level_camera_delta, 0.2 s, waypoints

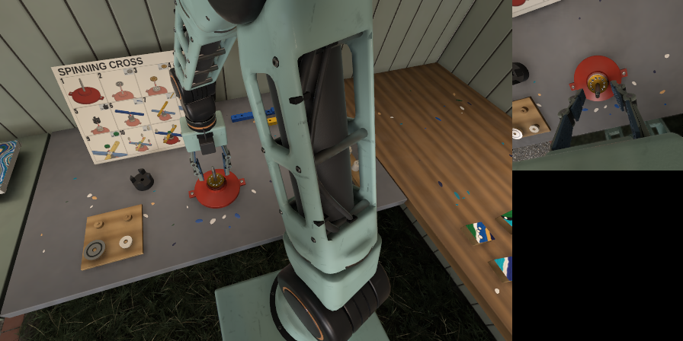R -120 551 405, 0 100 0, 96 0 27, 60. Base. Camera 647, 0 81 59, 100 0 0

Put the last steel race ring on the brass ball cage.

R487458492500500500504
